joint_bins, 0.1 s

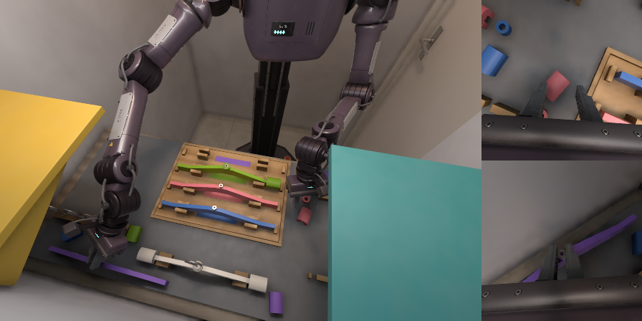R joints 48 48 -52 53 -22 -44 -84, 689 -560 964, 53 -52 -67, -71 -71 0, 11. L joints 20 7 -39 92 -4 -86 48, 547 33 940, 41 6 -91, 10 -100 -2, 42. Torso joints 850. Base. Camera 785 -167 1595, -54 1 -84, 2 100 -1

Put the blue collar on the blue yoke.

128 128 128 128 128 128 128 0 131 131 129 126 113 131 110 97 128 128 128 128
